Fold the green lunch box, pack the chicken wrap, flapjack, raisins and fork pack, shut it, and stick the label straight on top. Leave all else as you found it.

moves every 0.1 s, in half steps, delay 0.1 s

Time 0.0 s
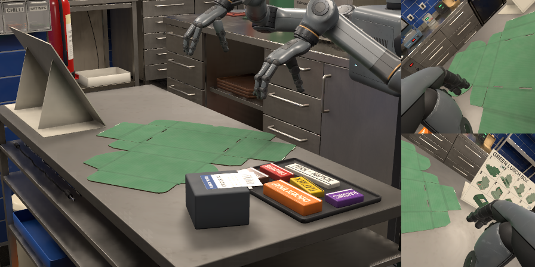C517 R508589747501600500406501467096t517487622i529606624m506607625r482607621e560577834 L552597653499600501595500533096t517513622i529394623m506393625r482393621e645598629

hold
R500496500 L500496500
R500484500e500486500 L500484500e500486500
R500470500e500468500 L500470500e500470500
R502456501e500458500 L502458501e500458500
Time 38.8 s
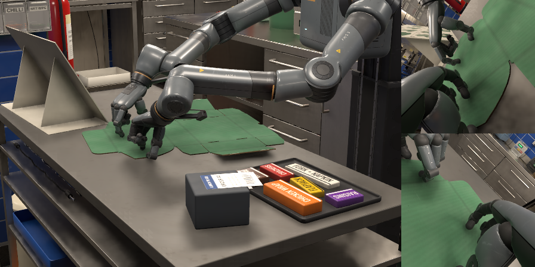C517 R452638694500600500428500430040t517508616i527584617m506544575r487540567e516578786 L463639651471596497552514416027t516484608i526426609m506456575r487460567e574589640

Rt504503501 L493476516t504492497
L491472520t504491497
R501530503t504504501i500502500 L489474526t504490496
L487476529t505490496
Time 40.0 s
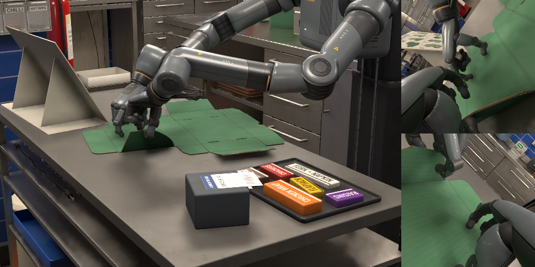C517 R452638694500600500428500430039t518509615i527585617m506544575r487540567e516578786 L461627659471596499551514415019t521476605i526426609m506456575r487460567e573587639

R503520499 L497502492t498502502
R505494502i500500501 L500492480t498503501
R512466507 L505482467t498502501
R519442512499498502500t499500500i500499500 L512474464t498502500
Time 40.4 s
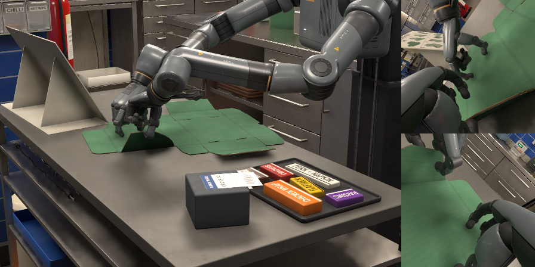C517 R452638694501600500428501431038t520510616i527585617m506544575r487540567e516578787 L461627657471596499552515416021t519479608i526426609m506456575r487460567e573587639

R534440522499494502500t497498499 L517474466500498500500t499502500
R564464533497488503500t497497499 L519478467502496501500
R593488541495482502500t498498500e520504590 L525486463504494502500
R616502545495476502500 L537498462506490501500
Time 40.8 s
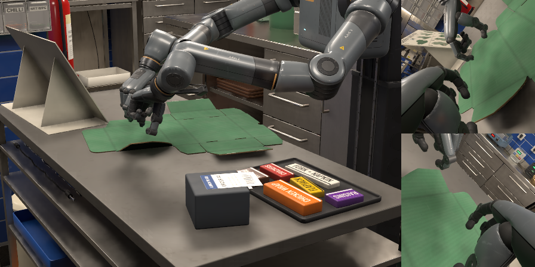C517 R460627698499600499431498427038t518510616i527584617m506544575r487540567e516577798 L464622649471596499553515417024t517481608i526426609m506456575r487460567e577586635

R626506547494472504500 L548506460508484501500
R630506547494470504500 L557508455510480502500
R632506547495470502500 L560508454510480502500
R631508549495472502500e550488581 L560510454510480502500
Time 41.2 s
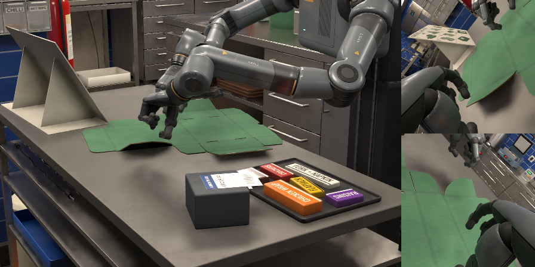C517 R486628708496600493446493416039t517509616i527584617m506544575r487540567e525578819 L474622640469595501561521424024t517481608i526426609m506456575r487460567e589590630

R630510548495472502500 L556512457510480502500
R631510549495470502500 L557512455510480502500
R617508543495474502500 L550510461508482501500
R568504523497484501500 L529504478
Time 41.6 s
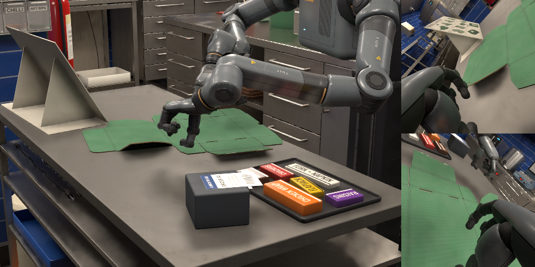C517 R513629718496599488465487407039t517509616i527584617m506544575r487540567e536576835 L486624630467594503572527436024t517481608i526426609m506456575r487460567e604593627

hold
R497504501
hold
R500500500
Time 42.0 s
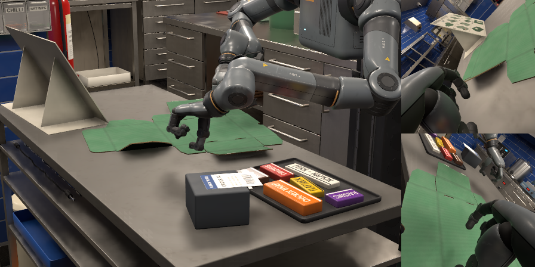C517 R522629721496599487471486405039t517509616i527584617m506544575r487540567e540574839 L490624627467594504574528439024t517481608i526426609m506456575r487460567e608594626

hold
R503500499 L504498502
R502500501 L504500502
L502500501
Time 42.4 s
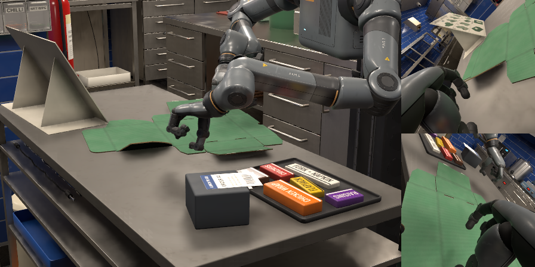C517 R522629721496599487472486405039t517509616i527584617m506544575r487540567e540574839 L490624628467594504574528439024t517481608i526426609m506456575r487460567e609594626

R500500500
hold
hold
Lt502499501i500498501
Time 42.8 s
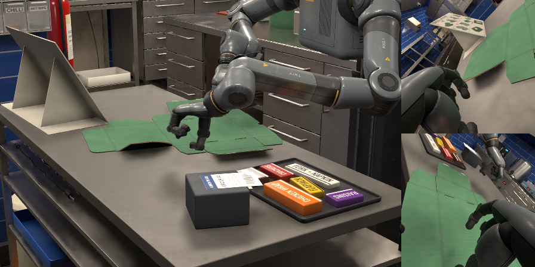C517 R522629721496599487471486405039t517509616i527584617m506544575r487540567e540574839 L490624628467594504574528439024t517481608i526426609m506456575r487460567e609594626

Lt522488504i501484506m500499514r500500505
Lt543467498i504461505m500475542r500493529
Lt547447484i505448495m500424544r497455551
Lt526437469i505455485m500396509r493412534
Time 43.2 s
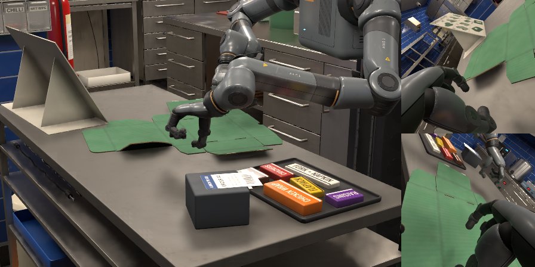C517 R522629721496599487472486405039t517509616i527584617m506544575r487540567e540574839 L490624628467594504574528439024t552461611i529397617m506445608r487458587e609594626

Lt499446467i503476487m500419482r492409501
Li501490492
Lt487486491i501493493m500490491
Lt492495498m500497497r499492492
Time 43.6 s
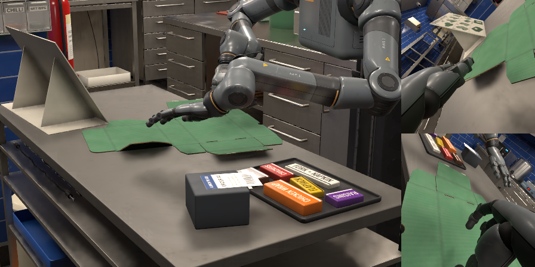C517 R522629721496599487471486405039t517509616i527584617m506544575r487540567e540574839 L490624628467594504574528439028t564400575i533362601m506349603r479362603e609594626

Rt503501500i500502500 Lr499495495
Rt526516502i501515501m500502514r500499505
Rt548539494i503532498m500525542r500505527
Rt549561477i505547485m500575544r497542551
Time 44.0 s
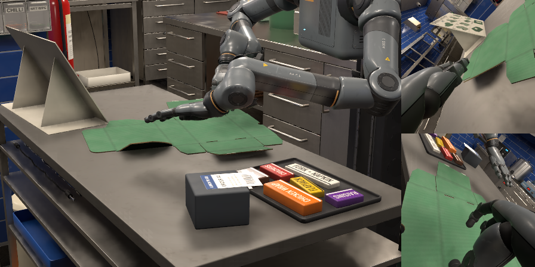C517 R522629721496599487471486405036t534516618i528594618m506544584r487539571e540574839 L490624628467594504574528439028t558397574i533358597m506347601r478356597e609594626

Rt523571462i504540480m500604509r492594531
Rt495557464i502519487m500581483r491595500
Rt484533479i501509491
Ri501505495m500510491r498519485
